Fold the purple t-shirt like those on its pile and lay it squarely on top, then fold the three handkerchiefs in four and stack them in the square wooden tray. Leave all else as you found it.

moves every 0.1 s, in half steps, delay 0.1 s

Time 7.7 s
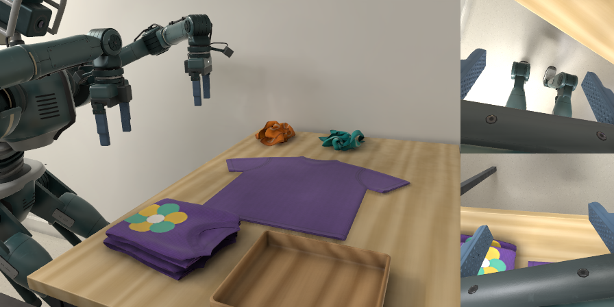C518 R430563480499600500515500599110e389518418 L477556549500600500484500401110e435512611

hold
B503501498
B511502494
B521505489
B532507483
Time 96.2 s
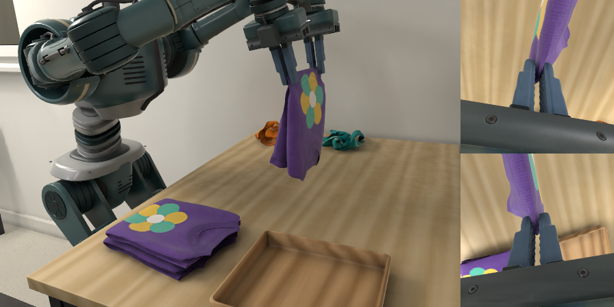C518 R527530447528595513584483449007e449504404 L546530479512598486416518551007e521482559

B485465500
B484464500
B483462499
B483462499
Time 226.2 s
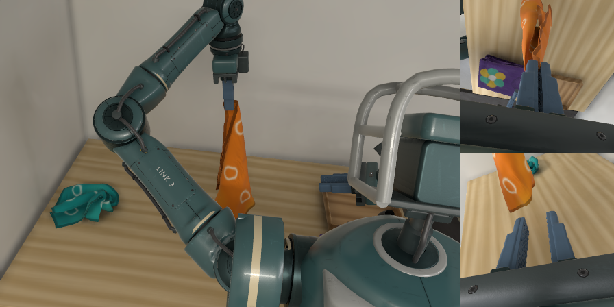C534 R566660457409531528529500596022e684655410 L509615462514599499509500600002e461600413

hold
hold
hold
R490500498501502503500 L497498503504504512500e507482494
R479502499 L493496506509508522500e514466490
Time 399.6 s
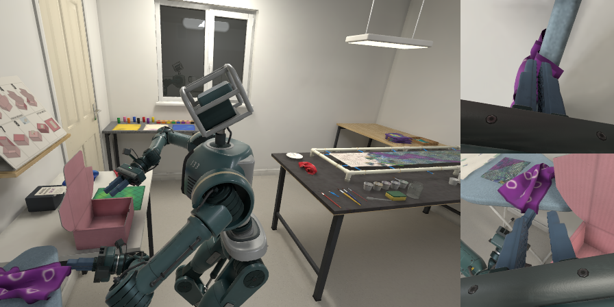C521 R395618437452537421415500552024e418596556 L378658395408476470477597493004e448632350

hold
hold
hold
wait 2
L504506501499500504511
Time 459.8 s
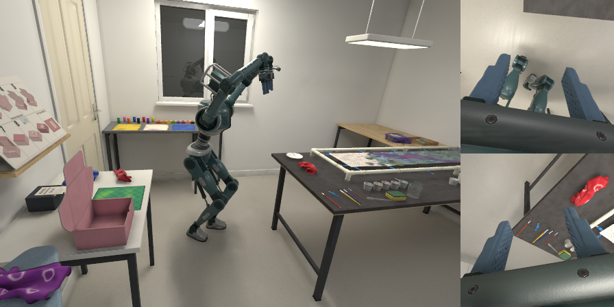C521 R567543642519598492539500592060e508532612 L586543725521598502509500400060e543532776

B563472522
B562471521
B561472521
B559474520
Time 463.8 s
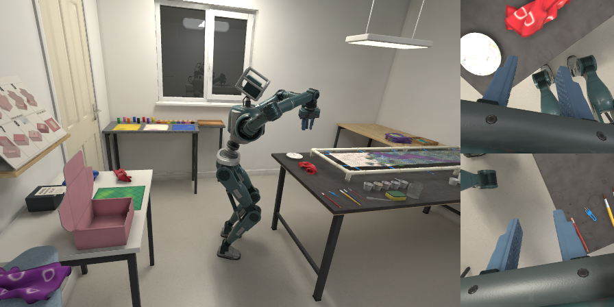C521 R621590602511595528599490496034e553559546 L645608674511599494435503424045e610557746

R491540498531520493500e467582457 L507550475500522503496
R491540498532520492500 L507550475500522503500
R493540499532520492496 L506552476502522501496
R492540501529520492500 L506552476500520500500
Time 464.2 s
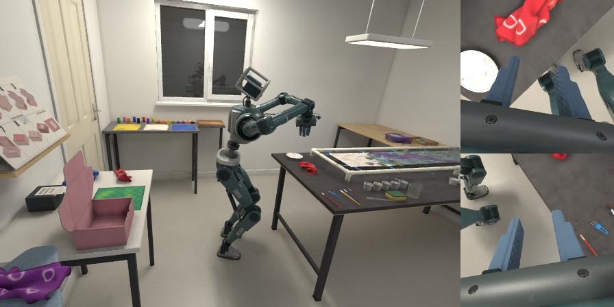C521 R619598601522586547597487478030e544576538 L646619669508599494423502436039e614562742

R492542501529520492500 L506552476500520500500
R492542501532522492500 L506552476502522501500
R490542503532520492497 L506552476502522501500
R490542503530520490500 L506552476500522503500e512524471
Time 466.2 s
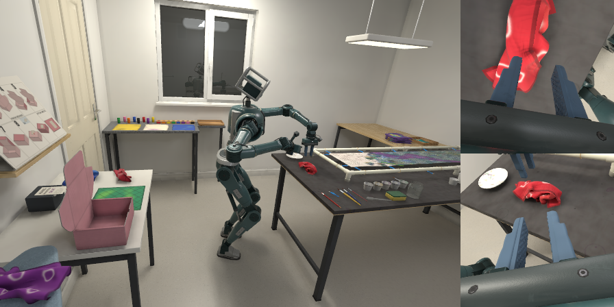C521 R614623604559541570577500436024e511610540 L655653663502600493404500473032e621582734

L525512540e498502522
L527514541
L525512540500498500500
L525514540
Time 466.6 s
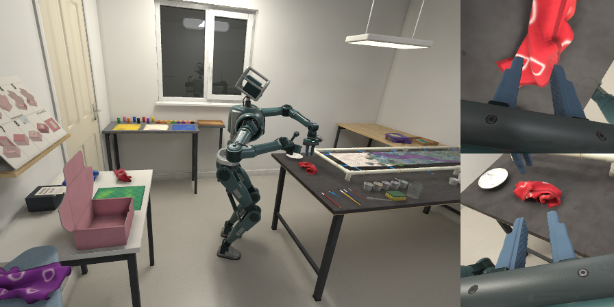C521 R614623604559541570577500436024e511610540 L661655672502600493404500472032e620584739

L525512540500498500500
L525512540500496500500
L525512540
L525512540500498500500
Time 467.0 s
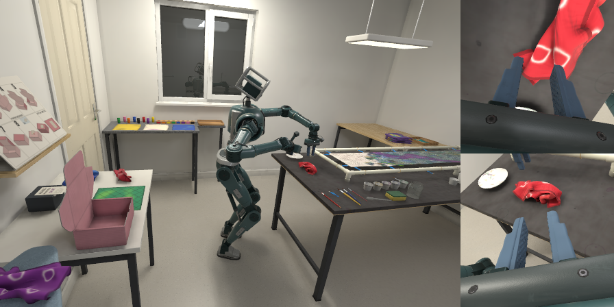C521 R614623604559541570577500436024e511610540 L666658680502600493405500469032e620586743

L525512540
L522512537501498498500e499504512
L514508524e500498503
hold
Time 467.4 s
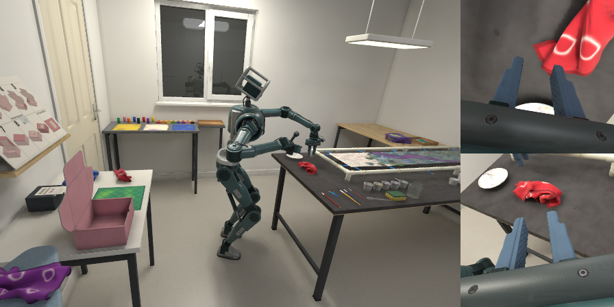C521 R614623604559541570577500436024e511610540 L671661689502600493405500468032e619587746

hold
hold
hold
hold
L501518496500506500500
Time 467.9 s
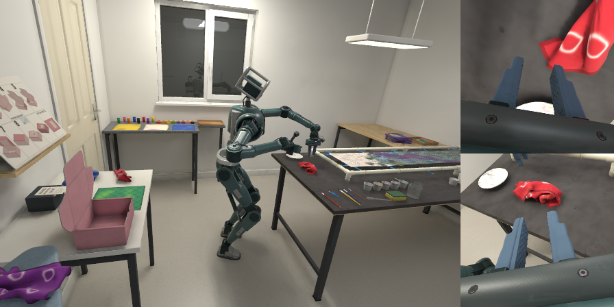C521 R614623604559541570577500436024e511610540 L671661689503600494405500468032e619587745

L501536493500512500497
L501544493500514500500
L502540491500516500500
L501538493500516500500
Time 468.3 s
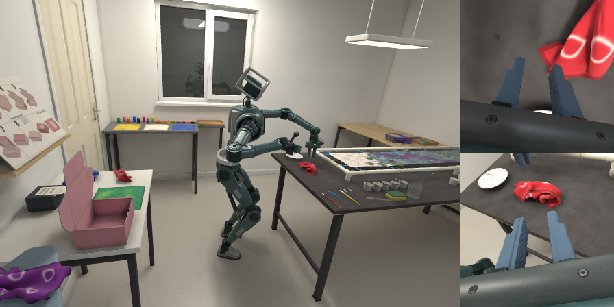C521 R614623604559541570577500436024e511610540 L671668688502600493403500476029e620592743

L499534494500514500500
L500530497500514500500
L500526497500514500500
L498526499500510500500
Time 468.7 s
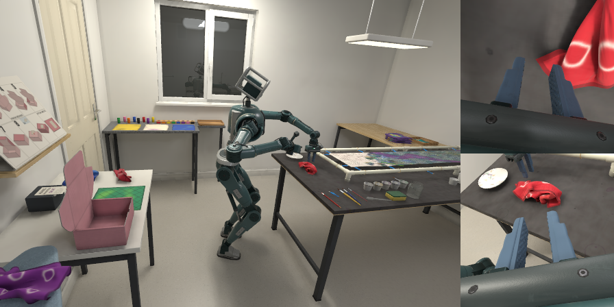C521 R614623604559541570577500436024e511610540 L671675686501600493401500487029e621597741

L498522499
L498520499
L500518500
L499516502
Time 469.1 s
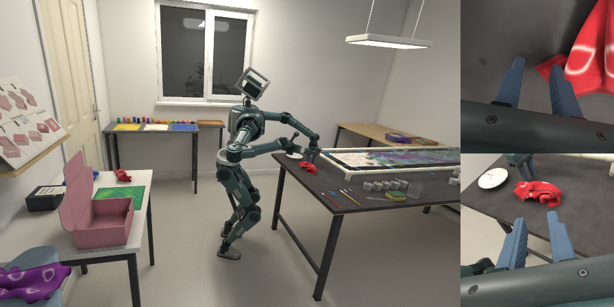C521 R614623604559541570577500436024e511610540 L671679686501600493400500490029e621600740

L497514500
Le502496494
hold
hold
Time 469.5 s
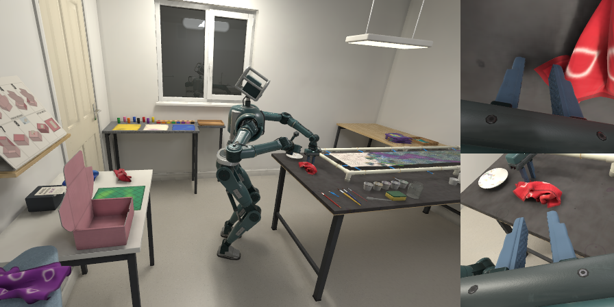C521 R614623604559540570577500436024e511610540 L671680686501600493400500490029e621599740

hold
L497508500
L498506499500500500494
hold
hold
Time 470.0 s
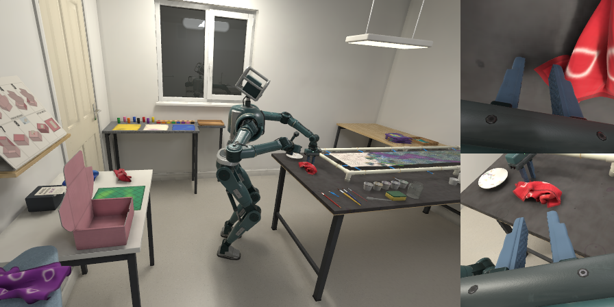C521 R614624604559541570577500436024e511610540 L671680686501600493400500491023e621599739

hold
L499504502500498500494
hold
hold
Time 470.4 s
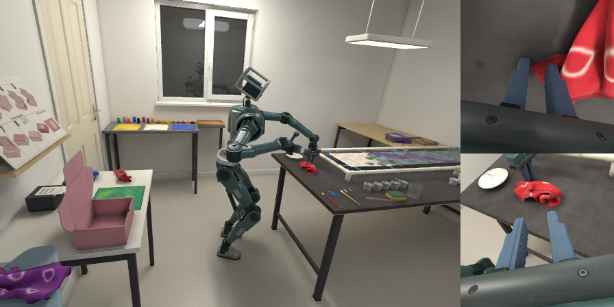C521 R614623604559541570577500436024e511610540 L671680686501600493401500490017e621599740

hold
L502504501500500500493
hold
hold
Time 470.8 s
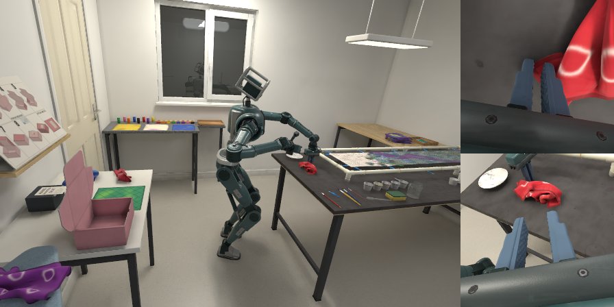C521 R614623604559541570577500436024e511610540 L671680686501600493401500490010e621599740

hold
L500504500500500500497
hold
hold
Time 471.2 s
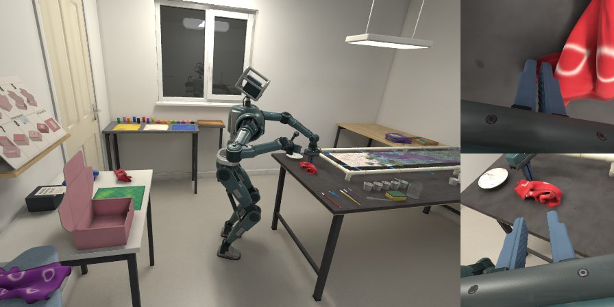C521 R614623604559541570577500436024e511610540 L671680686501600493401500490005e621599739

hold
L499504502500500500497
hold
L502502501
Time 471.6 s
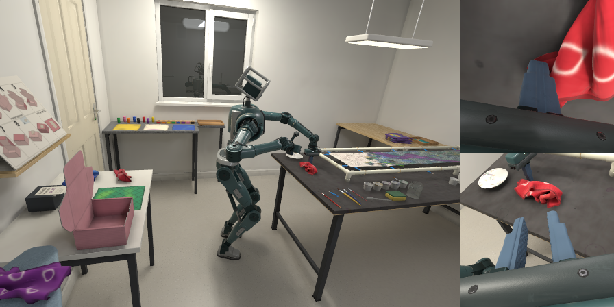C521 R614623604559541570577500436024e511610540 L671680686501600493400500490000e621599740

L502500501
hold
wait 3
L500490500
L502482501
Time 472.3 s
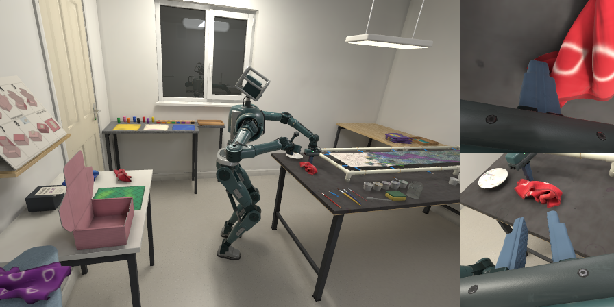C521 R614623604559541570577500436024e511610540 L671680686501600493401500490000e621599740

L504478501
L503482500500500500510
L504486501
L503488502500500500518
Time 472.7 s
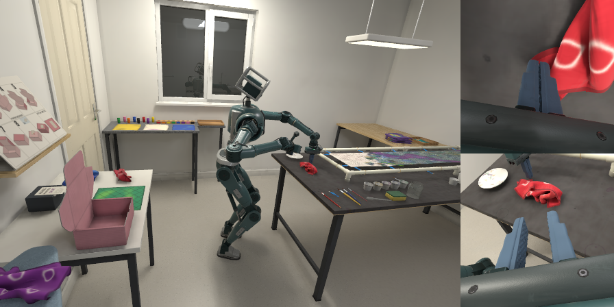C521 R614623604559541570577500436024e511610540 L672676686501600493401500490009e621597740

L503488502
L504488501500500500509
L506490502
L506492502500500500509
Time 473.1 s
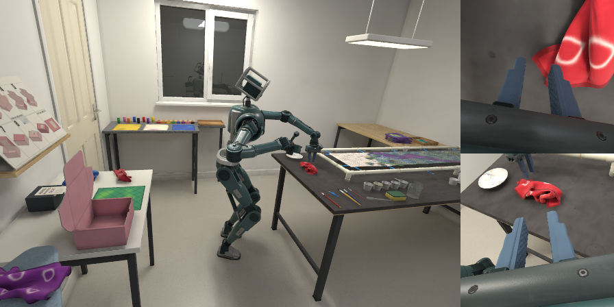C521 R614623604559541570577500436024e511610540 L673673687501600493401500490027e621596741

L505494504
L505496504
L503498502
hold
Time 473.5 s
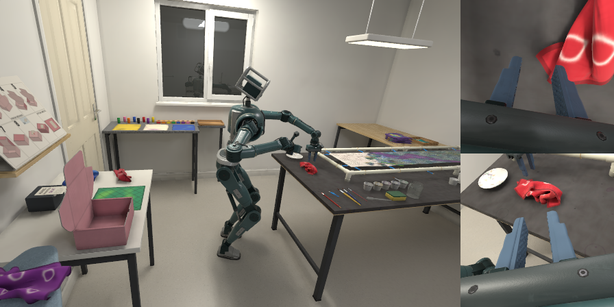C521 R614623604559541570577500436024e511610540 L674672687501600493401500490036e621595741

hold
L500500500
L501502498
L504510498496498499500
L507520498491496498500
L507524498491494498500
L504522498491494498500
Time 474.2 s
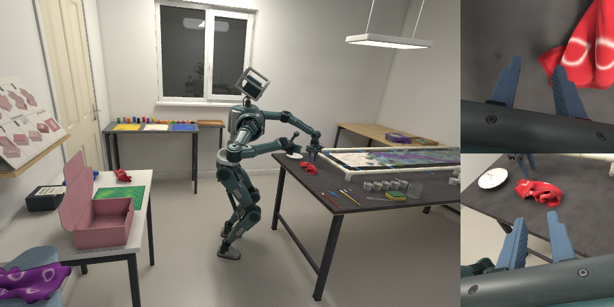C521 R614623604559541570577500436024e511610540 L675675687502599490401500488036e620598741

L502516497490494500500
L501512498490494500500
L500508497
L496504499498498499500
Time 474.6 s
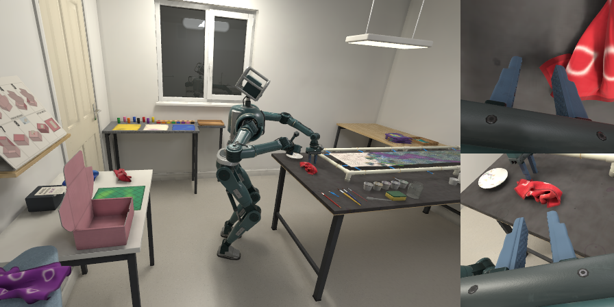C521 R614623604559541570577500436024e511610540 L675678687503599483401500484036e620600743

L491502498
L487502497
L484502498
L482502497
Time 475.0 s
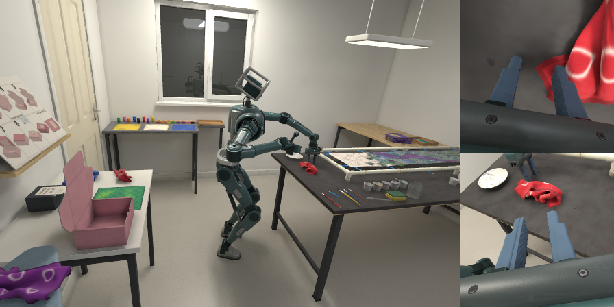C521 R614623604559541570577500436024e511610540 L673679686503598483401500483036e620600744

L488500499
hold
hold
hold
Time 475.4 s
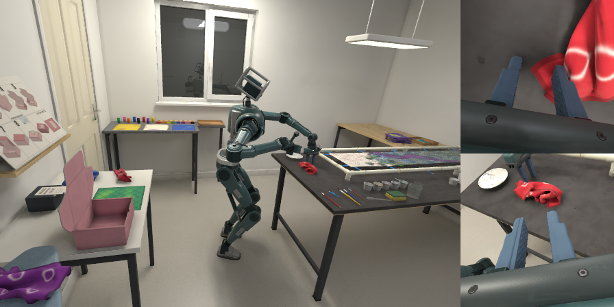C521 R614623604559541570577500436024e511610540 L671679686503598483401500483036e619600746

L506502502499500502500
L512504504499498504500
L511504506
L508502503500498503500
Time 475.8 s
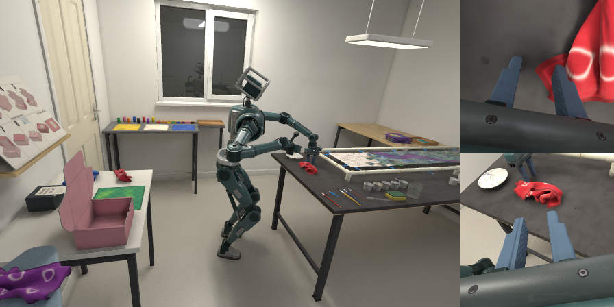C521 R614623604559541570577500436024e511610540 L673680687501598483402498482036e620601745

hold
L500500500
L494500501
L492500501
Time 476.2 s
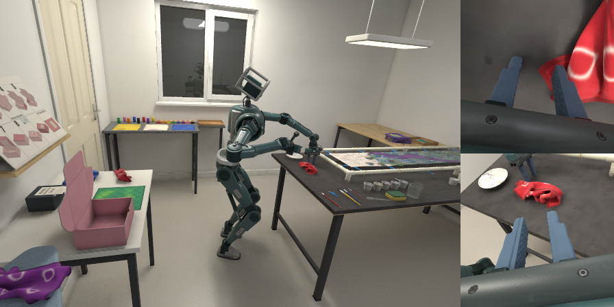C521 R614623604559541570577500436024e511610540 L673680687501598483402497482036e620601744

L490500500
L487500497e501492506
L484500495e498490509
L481500495e497494510
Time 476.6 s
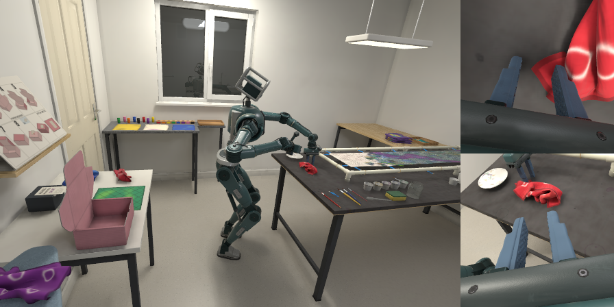C521 R614624604559541570577500436024e511611540 L670680686501598483402498482036e619600746

L487500497e498494506
hold
hold
hold
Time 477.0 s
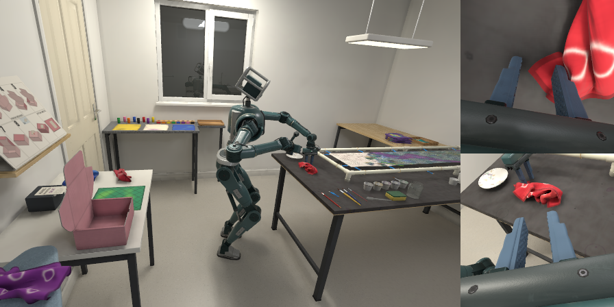C521 R614623604559541570577500436024e511610540 L668680686501598483402498482036e619599747

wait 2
L499502502
L498506503
L498508503
hold
